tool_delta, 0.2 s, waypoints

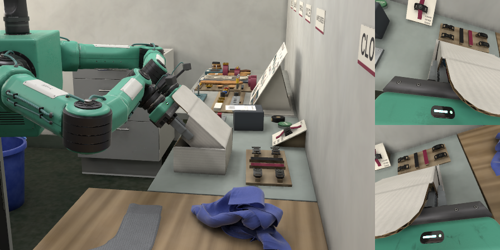R 4 401 1321, 73 68 -12, -21 4 -98, 4. L 39 401 1521, 72 68 -12, -12 -4 -99, 3. Base. Camera 513, 0 27 96, 100 0 0

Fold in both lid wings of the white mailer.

R500500500500500500505 L500500502501499501502 B500500500
